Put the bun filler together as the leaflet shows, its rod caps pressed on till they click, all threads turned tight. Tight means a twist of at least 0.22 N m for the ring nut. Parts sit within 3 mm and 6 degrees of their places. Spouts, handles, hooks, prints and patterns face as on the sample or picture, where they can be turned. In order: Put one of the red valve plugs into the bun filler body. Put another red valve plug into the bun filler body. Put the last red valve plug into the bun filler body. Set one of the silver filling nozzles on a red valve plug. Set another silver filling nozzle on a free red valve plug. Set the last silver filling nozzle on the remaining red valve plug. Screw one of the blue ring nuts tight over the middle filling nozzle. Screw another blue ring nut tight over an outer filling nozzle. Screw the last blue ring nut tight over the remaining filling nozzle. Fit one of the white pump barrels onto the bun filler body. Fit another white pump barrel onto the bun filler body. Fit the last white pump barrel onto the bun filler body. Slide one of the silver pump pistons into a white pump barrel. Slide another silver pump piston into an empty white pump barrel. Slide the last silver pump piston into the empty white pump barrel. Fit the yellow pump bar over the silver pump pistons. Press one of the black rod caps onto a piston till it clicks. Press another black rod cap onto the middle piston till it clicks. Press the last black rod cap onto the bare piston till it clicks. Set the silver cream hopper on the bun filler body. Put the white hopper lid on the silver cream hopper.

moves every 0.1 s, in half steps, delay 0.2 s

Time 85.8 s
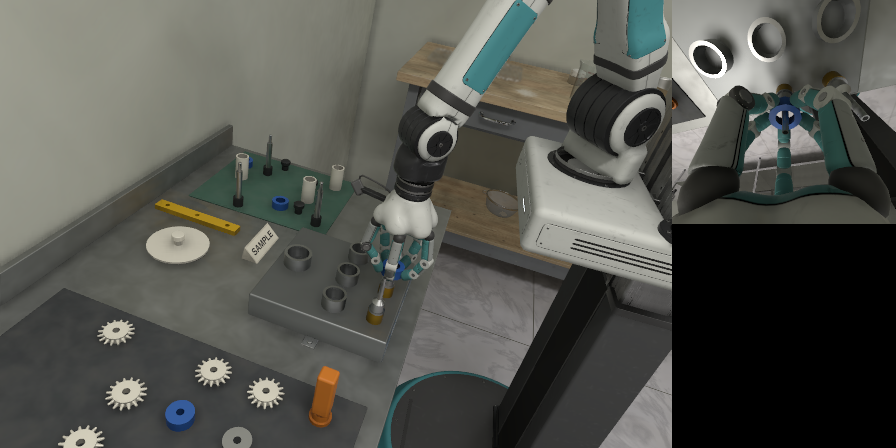C533 R543630426500600500600500502033t500477647i524493646m515521647r485521646l478493646e590479444

hold
R500500500
R498504500504500501500
R498506500507500503500
R500508500
R502510502
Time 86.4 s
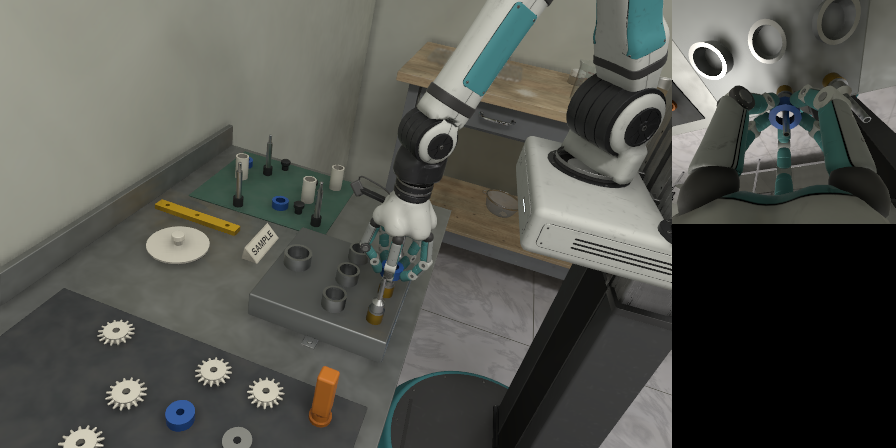C533 R542631426499600503600501502033t500477647i524493646m515521647r485521646l478493646e590479442

R503510503
R501508504
R500508502
R502510502
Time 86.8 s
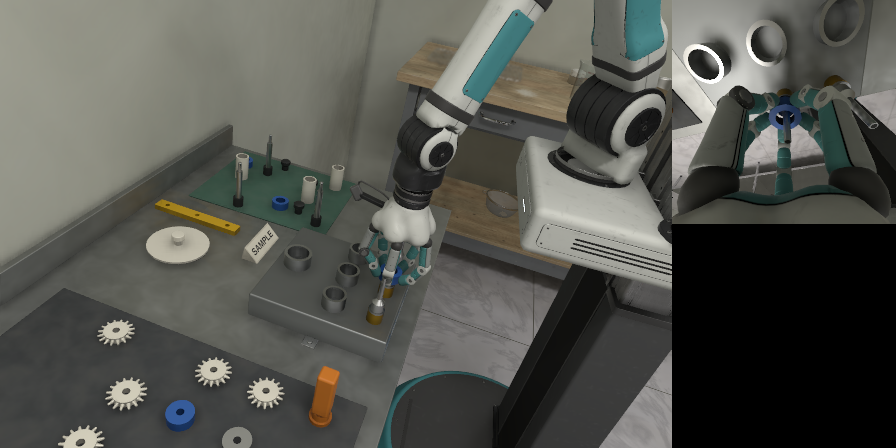C533 R542634426499600503600501502033t500477647i524493646m515521647r485521646l478493646e588481442

R502510502
R502510502t501522488i469507480r521478483l525507485
R502510502
R502510502
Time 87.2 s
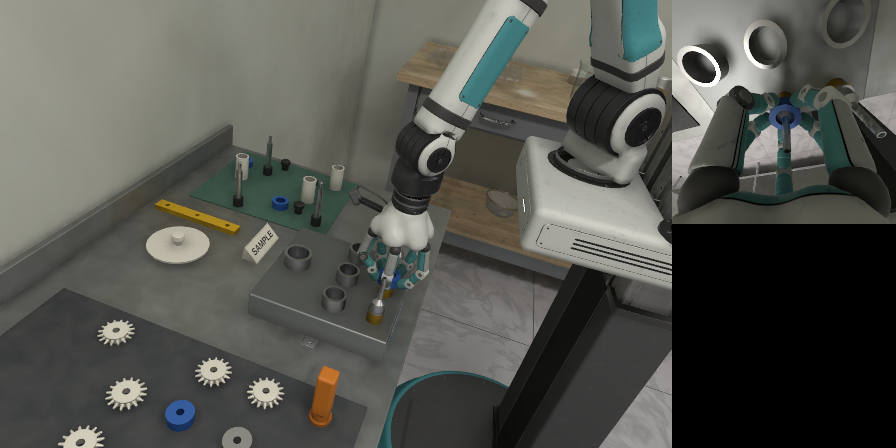C533 R542636426499600503600501502033t500477647i524493646m515521647r486521646l478493646e585482441

R502508502
R502508502
hold
R502498502
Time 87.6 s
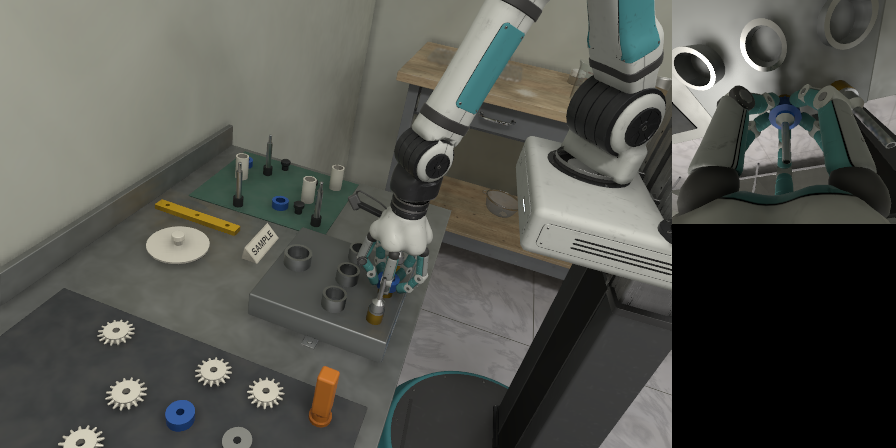C533 R543638427499600503600501502033t500477647i524492646m515521647r486521646l478493646e584483440

hold
Rt501522488i470508480r519477483
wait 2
Rt501522488
R502498500500508500500t501522488m478475480
R500500500500534500500t501522488
R500500502500562502500t501522488
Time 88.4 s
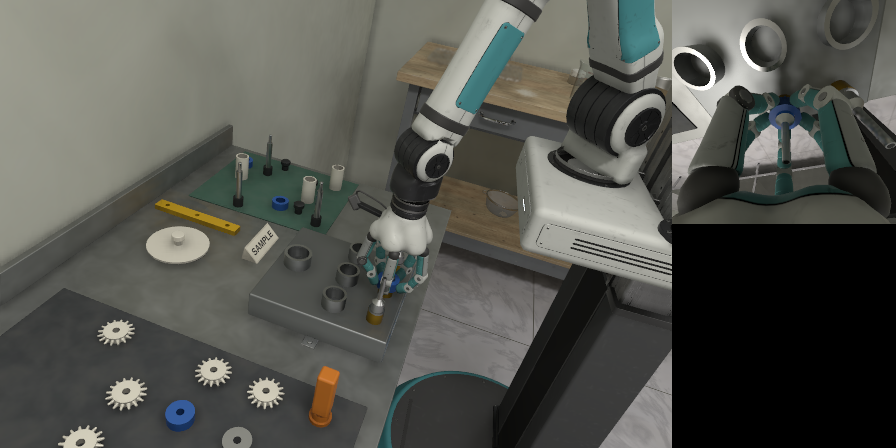C533 R543638426499600503600501500033t500477647i524493646m515521647r486521646l478493646e584483440

R500500502498586502500t501522488r519477483
R502500502498600502500t501522488
R502500502498606502500t501522488i470509480
R502500502498606502500t501522488
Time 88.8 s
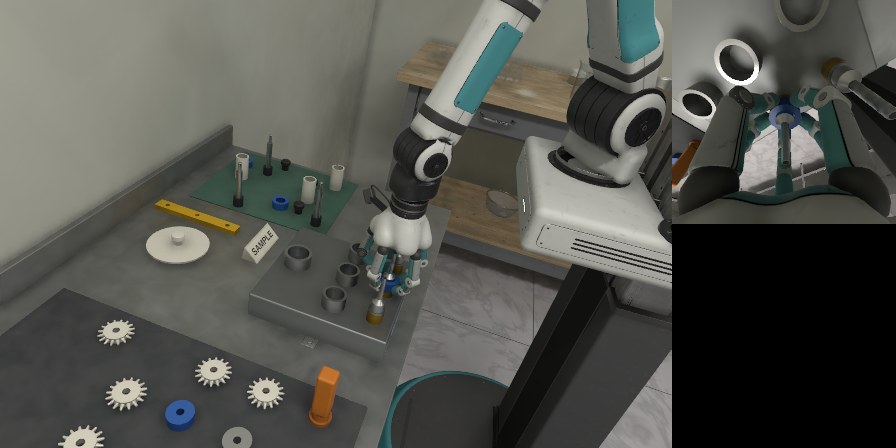C533 R543638427500600502583501445033t500477647i524493646m515521647r486521646l478493646e583483441

R503500503498606502500t501522488
R503500503500606502500t501522488
R502500502500608502500t501522488i470508480
R502500502498606502500t501522488m479475480
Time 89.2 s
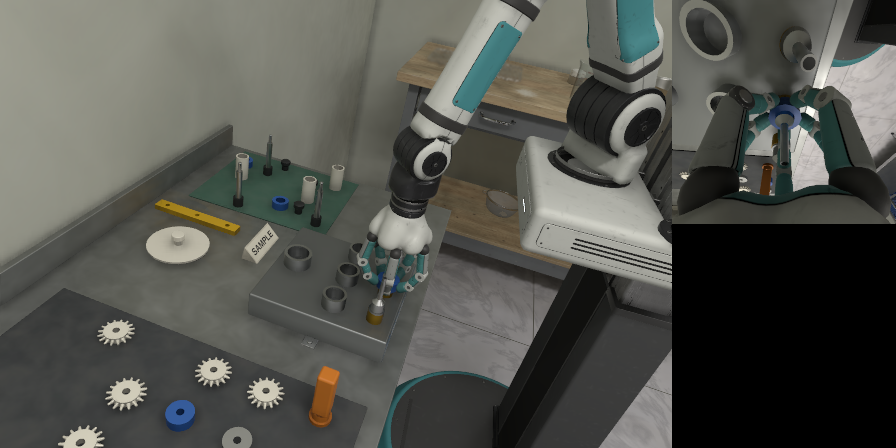C533 R543638427500600502510502401033t500477647i524493646m514521647r485521646l478493646e583483441

R502500502498606502500t501522488
R504500501498606500500t502522488
R504500501498606500500t502522488
R504500501500606500500t502522488
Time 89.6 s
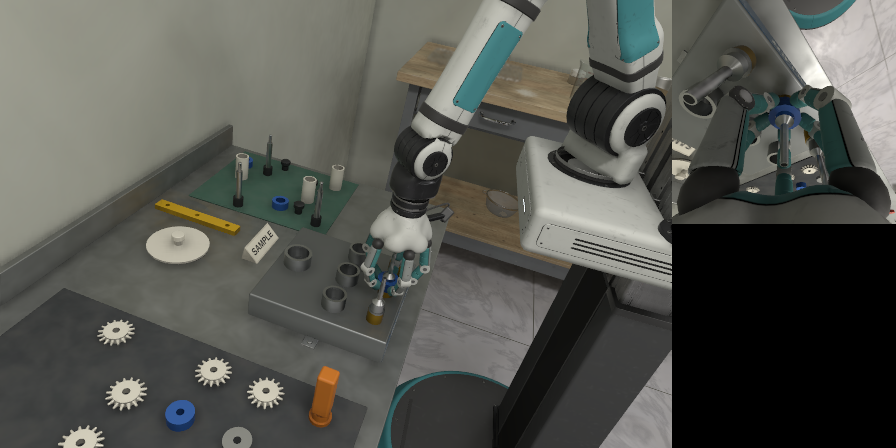C533 R543638427500600500444500417033t500477647i523493646m514521647r485521647l478492646e584483441

R504500501500606500500t502522488
R504500501500606500500t502522488
R504500501500606500500t502522488l525508485
R504500499500606500500t502522488
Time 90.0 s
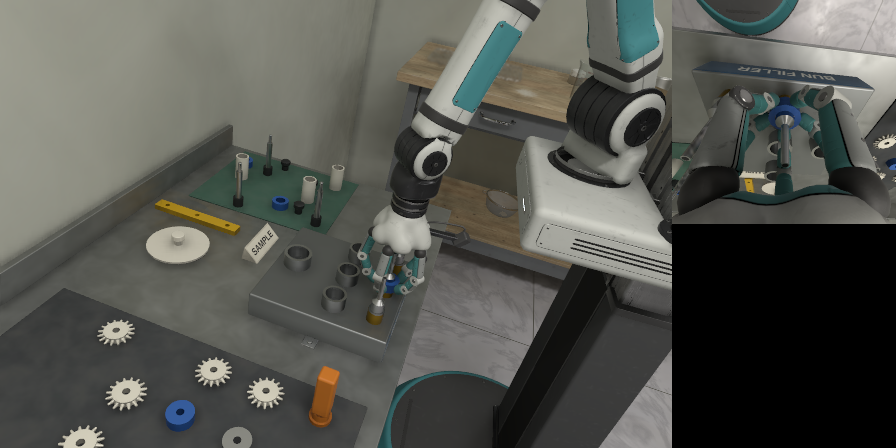C533 R543638427500600500402500481033t500477647i523493646m514521647r485521647l478493646e584483441

R504500499500606500500t502522488
R504500499500606500500t502521488i470507481
R504500499500606500500t502521488
R504500499500606500500t502521488
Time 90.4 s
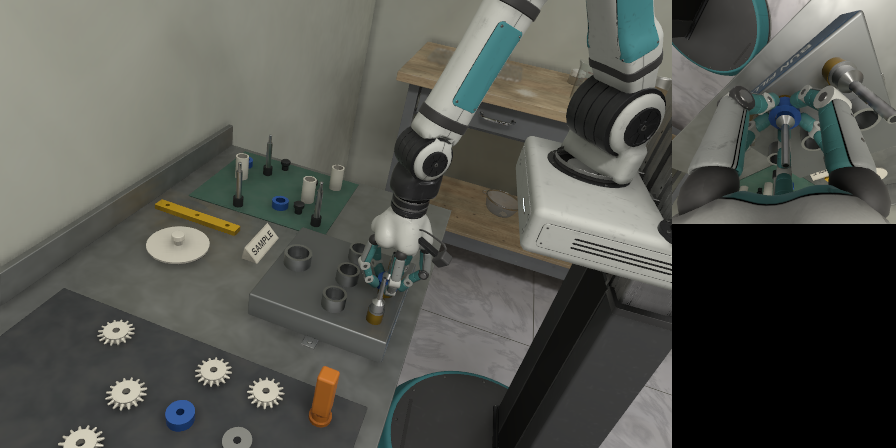C533 R543638427500600500417500556033t500477647i523493646m514521647r485521647l478493646e583483441

R504500499500606500500t502521488
R502500500500604500500t502521488
R502500500500604500500t502521489
R502500500500606502500t502521489
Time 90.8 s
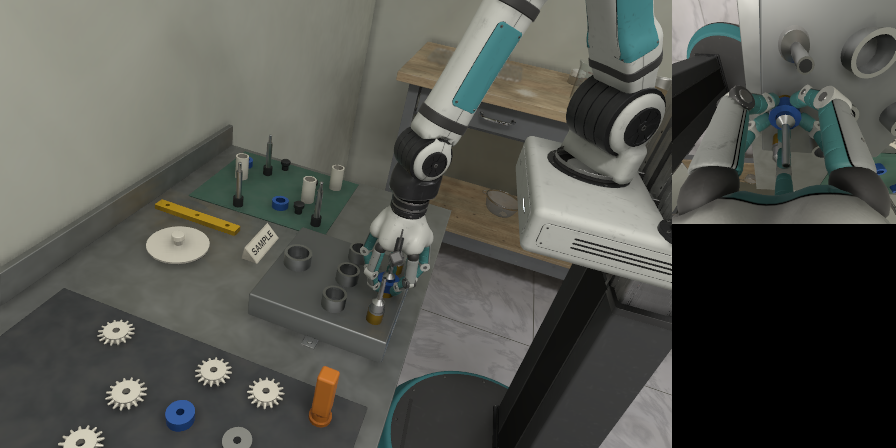C533 R543638426500600500481500598033t500477647i523493646m514521647r485521647l478493646e583483441

R502500500500606502500t502521488
R502500500498602500500t501514493i479505489m485483488r514484490l517505491
R502500500498588500500t500503498i495501498m496496498r503496498l504501498
R502500500500566500500t500499500i500500499m499500500r499500500l499500500
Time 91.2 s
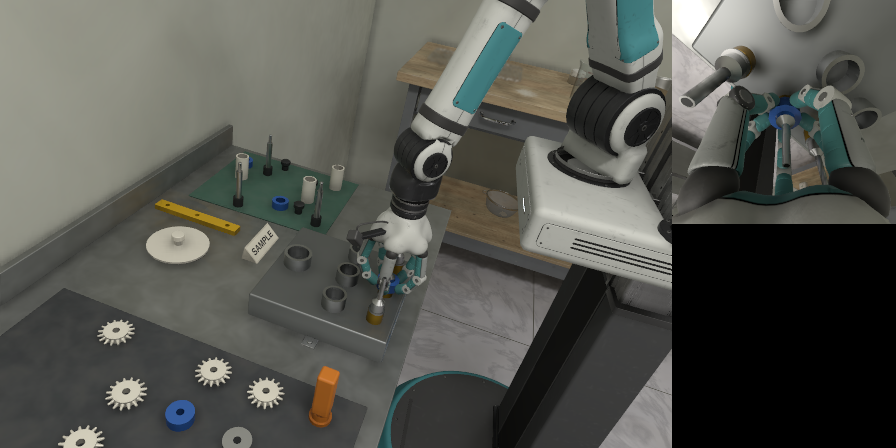C533 R543638426500600500555500584034t500477647i524493646m515521647r485521647l478493646e583483441

R502500500500536500500i500500499m500501500
Rt500499500r499500500l499500500
Ri499500500r500501500l499499500
Rt500496500i502499500m501502499r498503500l497498500
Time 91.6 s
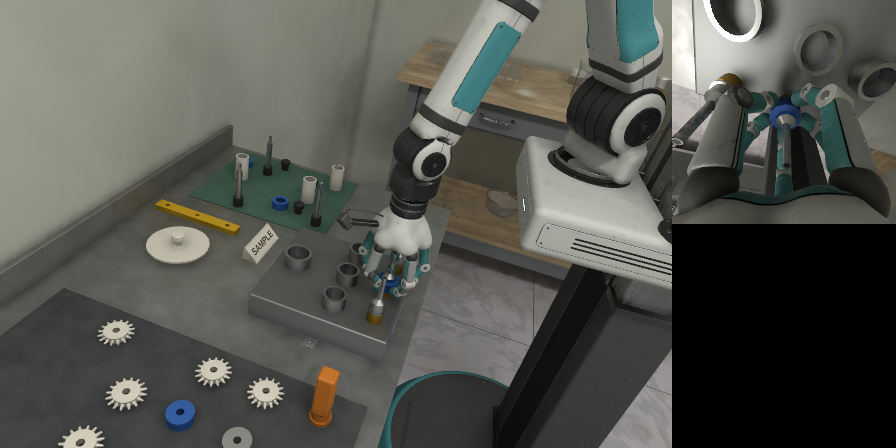C533 R543638426500600500578500563038t500475647i526492646m517523648r484522647l476493646e583483441

Rt500493500i506498500m502504499r497505499l494498500
Rt500494500i506497500m503504499r497504499l495498500
Ri504498501m502502500r499501500
Ri500499500m501500500
Rm499499500
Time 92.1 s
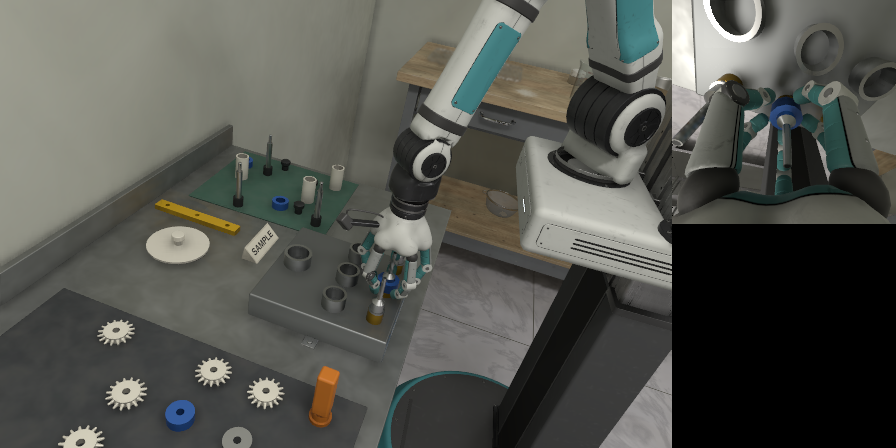C533 R543638426500600500578500563049t500468647i532490647m519527647r481526647l471490646e583483441

Ri498501500m499499500
hold
R500498502
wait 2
R502498502500472500500
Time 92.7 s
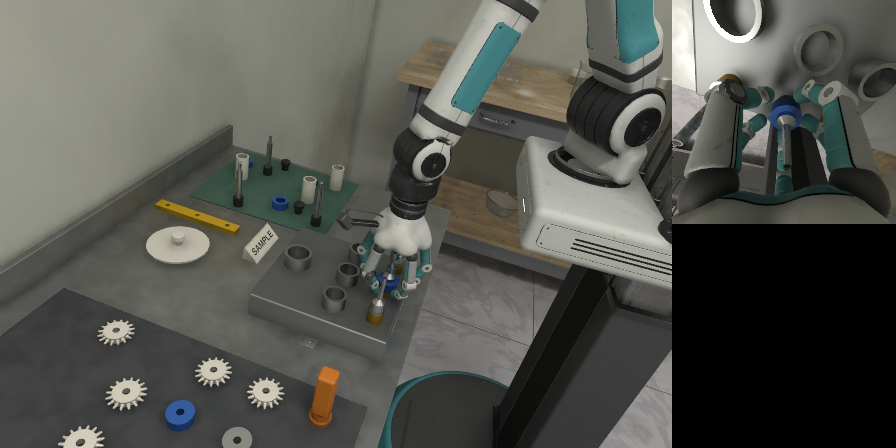C533 R543638426500600500578500563047t500468647i530490647m518526647r481526647l470490646e583483441

R502498502500442500500
R502498502500418500500
R502498502500402500500
R502498502500396500500
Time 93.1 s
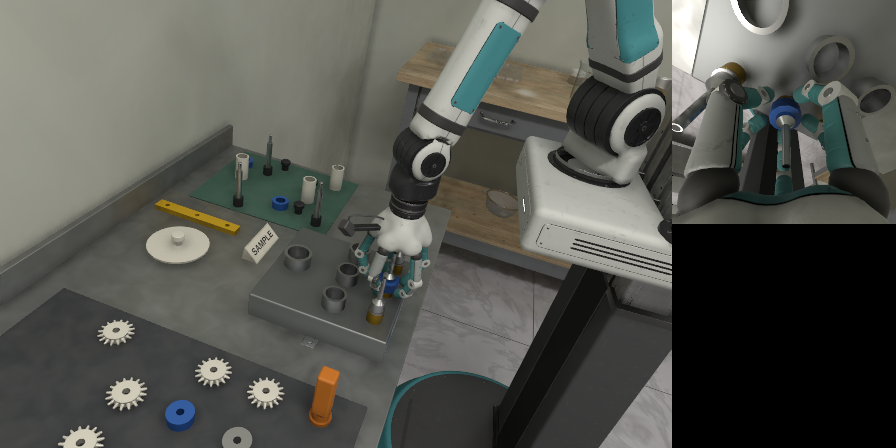C533 R543638426500600500549500587047t500468647i530491647m518526647r481526647l470490646e583483441

R502498502500394500500
R502498502500394500500
R502498502500394500500
R503498503500394500500
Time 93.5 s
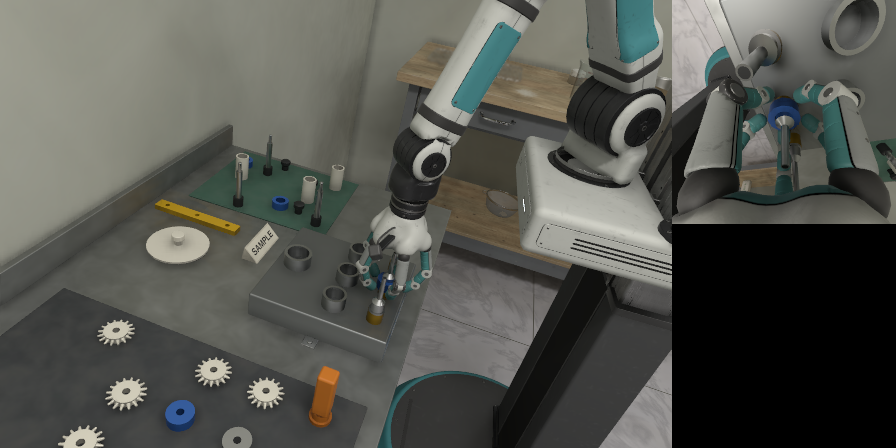C533 R543638426500600500474500596047t500468647i530491647m518526647r481526647l470490646e583483441

R503498503500394500500
R500498502500396500500
R500498500500396500500
R502498502500394500500
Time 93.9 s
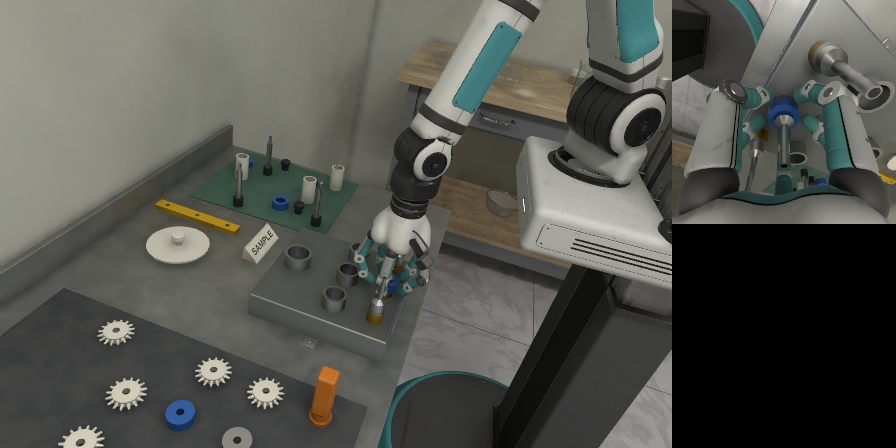C533 R543638426500600500409499541047t500468647i530491647m518526647r481526647l470490646e583483441

R502498502500394500500
R502498502500394500500
R502498502500394500500
R502500502500394500500
